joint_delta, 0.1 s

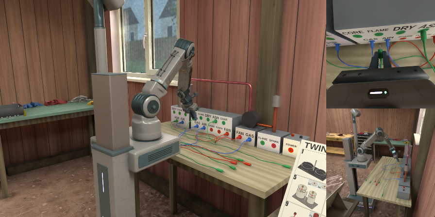R joints 8 40 31 113 90 -29 -80, 619 115 113, 49 -7 -87, -12 -99 1, 12. Torso joints 569. Base. Camera -765 -890 522, 71 67 -19, 68 -73 -2

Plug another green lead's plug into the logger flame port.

R504518502461532496451496 B500500500
